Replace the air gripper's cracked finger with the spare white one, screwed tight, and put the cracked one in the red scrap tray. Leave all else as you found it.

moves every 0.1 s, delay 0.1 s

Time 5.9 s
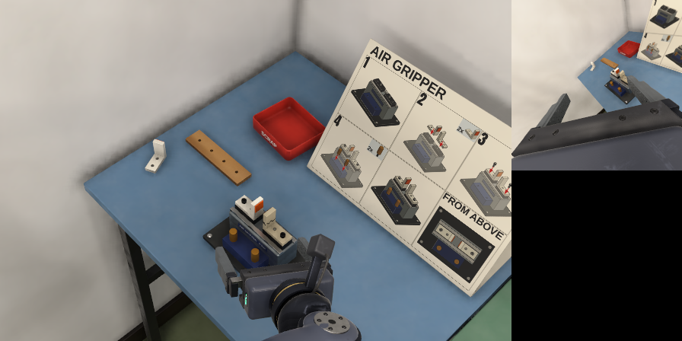C551 R502705384471543586596517524110e461636292

hold
B501505500
B504517500
R499500501 B507532501
B510545501
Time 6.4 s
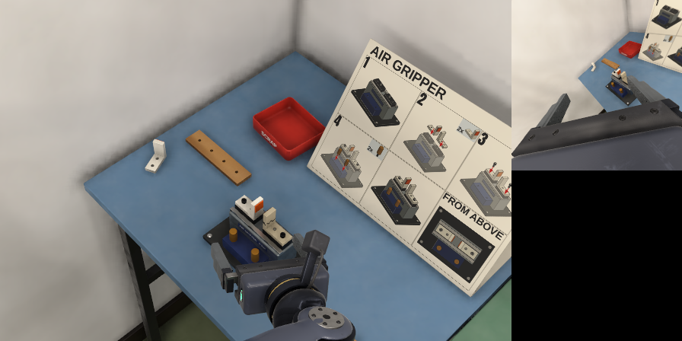C551 R500704387471542586596517524110e459636294

B512551501
B512551501
B511546500
B508534500
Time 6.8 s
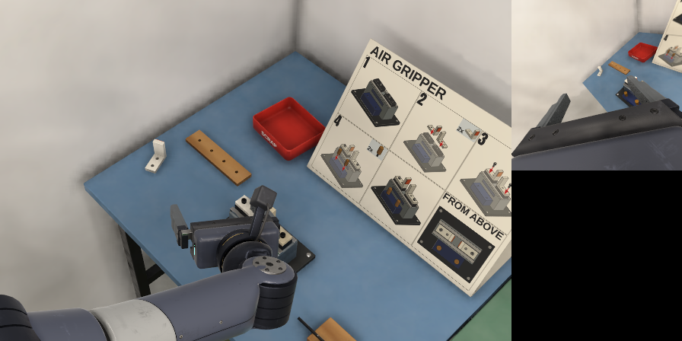C551 R482705406471543586596516524110e441636313

B504519500
hold
hold
hold
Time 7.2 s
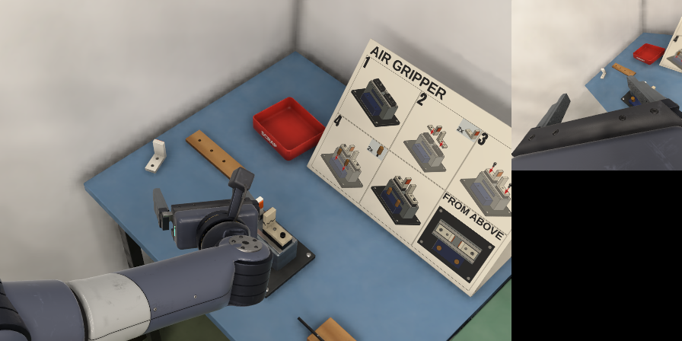C551 R479705409471543586596517524110e437636317

hold
R513511507487502500460
R526523514473505500460
R536531520464508499460
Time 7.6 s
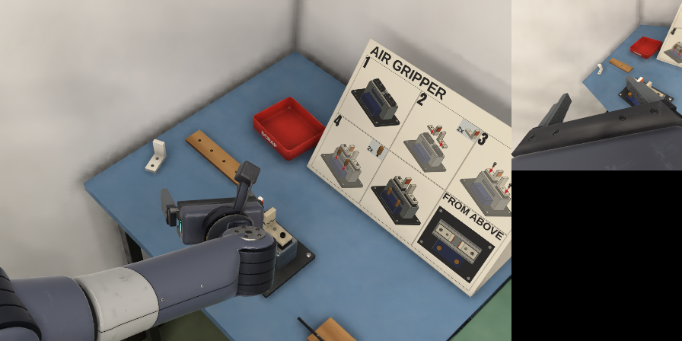C551 R482708411473553580596520520101e439636318

R541534521460511497460
R544536520459514495460
R544538519460515493460
R540539517463514491460
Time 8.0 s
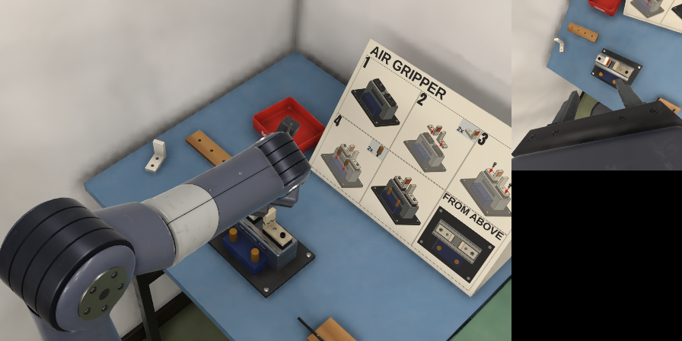C551 R502725421488593534598517487061e462636341

R535540515467513491460
R524537509478510493467
R512533503489505496500
R504522499
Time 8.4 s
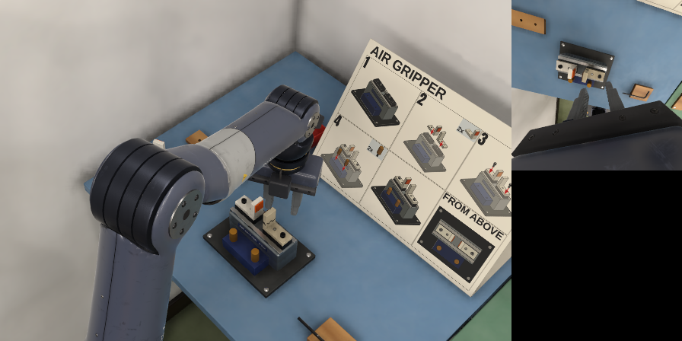C551 R513740426499600502596501471029e472643359

R500511498
hold
hold
R500499499
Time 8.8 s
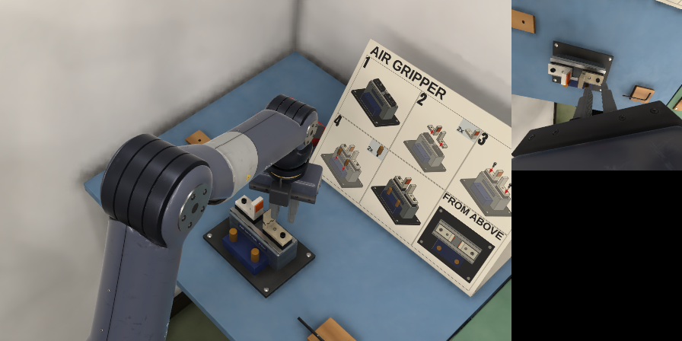C551 R513744426500600500596500471019e474645363

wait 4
R500499498
hold
hold
hold
R500510497
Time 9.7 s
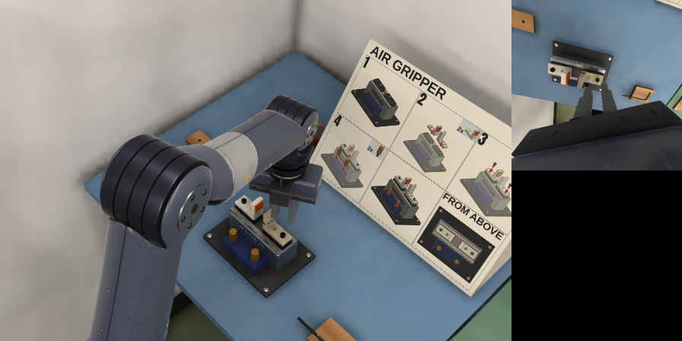C551 R513744426500600500596500471019e474645363

R500521496
R501526497
R500525498
R500518499
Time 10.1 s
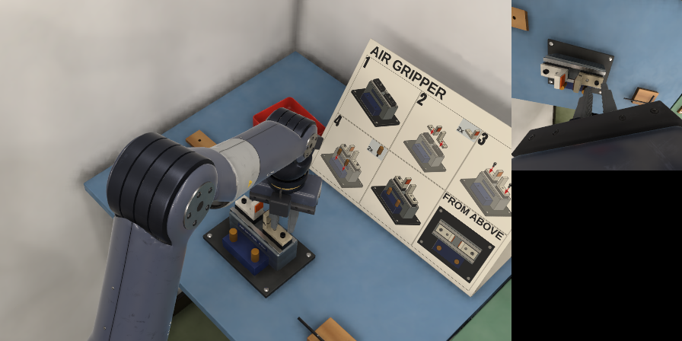C551 R513751425500600500596500471019e476647365

R500510499
R500503499
hold
hold
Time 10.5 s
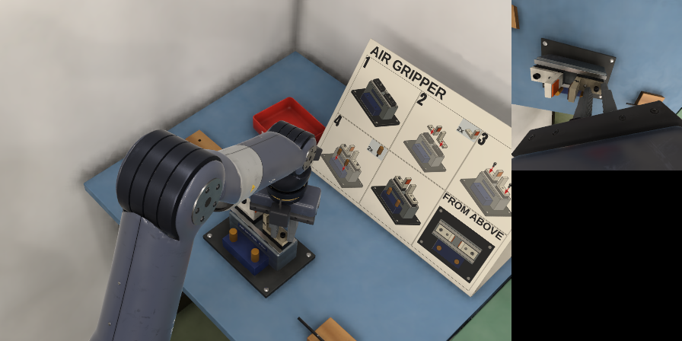C551 R513757425500600500596500471019e477648367

R500500499500500500481
hold
hold
hold
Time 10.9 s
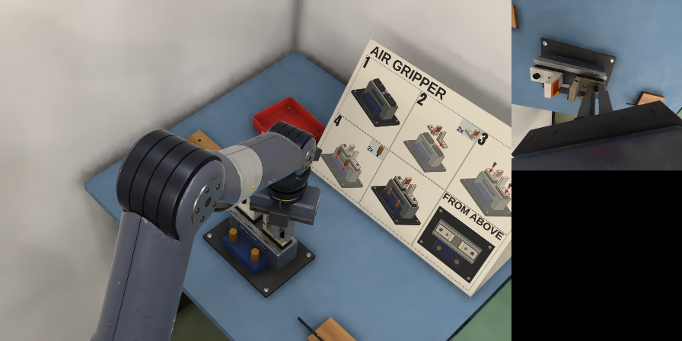C551 R513757425500600500596500471009e477648368

R500499500500488500500
R500499500500466500500
R500499500500450500500
R500499500500445500500
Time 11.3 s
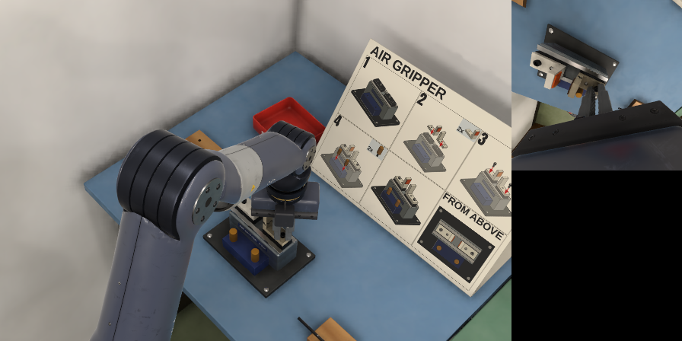C551 R513757425500600500600500503008e477648368

R500499500500444501500
R499499500500444501500
R499499500500445501500
R499499500500445501500
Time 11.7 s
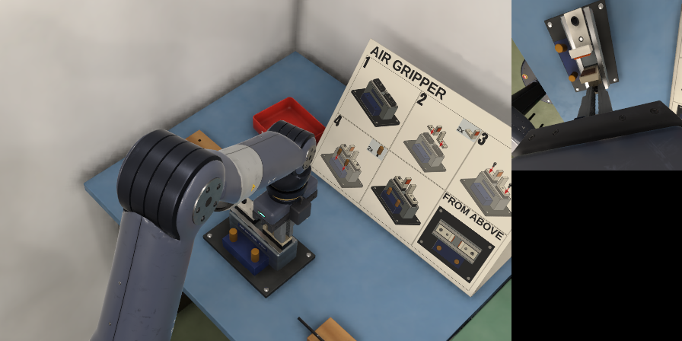C551 R513757425501600500557500582009e477648368

R499499500500445501500
R498499499500445501500
R498499499500445501500
R498499499500444501500
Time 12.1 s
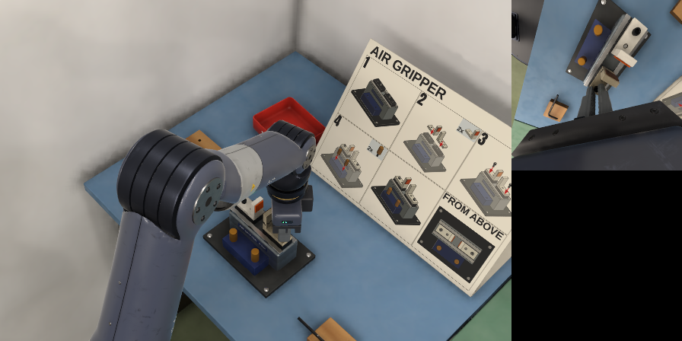C551 R514757425501600500478500597009e477648368

R498499498500445501500
R498499498499444501500
R499499498499445501500
R499499498499446501500
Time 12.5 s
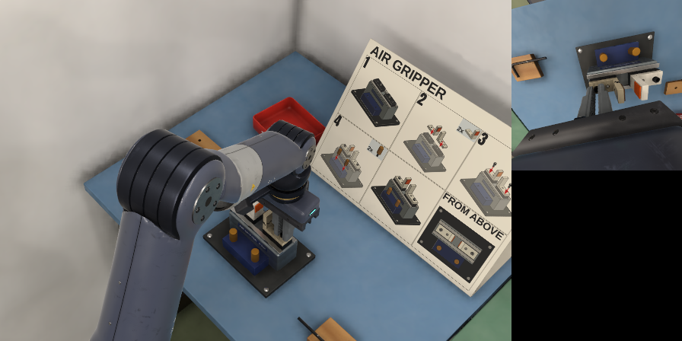C551 R513757426501600500419500559009e477648368

R499499498500444501500
R499499497500445501500
R499499497500445500500
R500499497499445500500
